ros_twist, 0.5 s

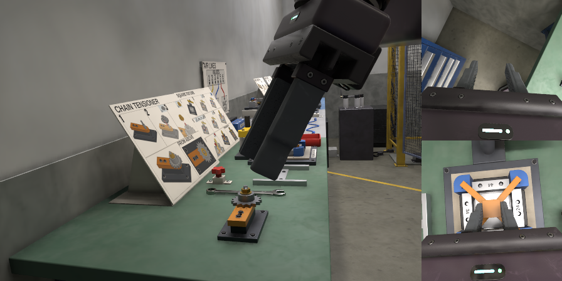R 130 -604 77, 50 -20 -84, -37 -93 0, 29. L 412 350 253, 50 0 -87, 0 -100 0, 48. Base. Camera 468 627 319, -5 -98 -18, -99 7 -8

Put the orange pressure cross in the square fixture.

right_twist: {linear: {x: -0.001, y: 0.000, z: -0.001}, angular: {x: -0.01, y: 0.01, z: 0.00}}
right_gripper: {position: 0.042}
left_twist: {linear: {x: 0.000, y: 0.000, z: 0.000}, angular: {x: 0.00, y: 0.00, z: 0.00}}
left_gripper: {position: 0.048}
cmd_vel: {linear: {x: 0.000, y: 0.000}, angular: {z: 0.000}}
